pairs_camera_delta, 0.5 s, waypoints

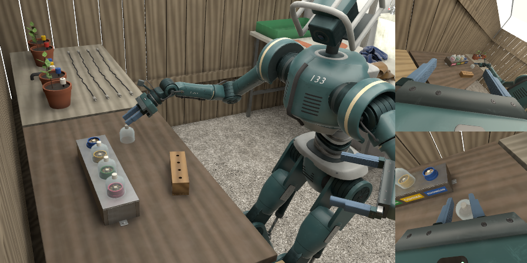R -280 -49 1535, -79 61 -2, -38 -46 80, 36. L 297 97 793, -90 -19 40, 41 -69 60, 110. Base. Camera 825, 4 -87 -50

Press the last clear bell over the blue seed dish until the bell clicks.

R: position x=-1 y=+18 z=+13 grip=-10 | L: position x=+0 y=+0 z=+0 | base forward=+0 left=+0 turn_left=+0.0
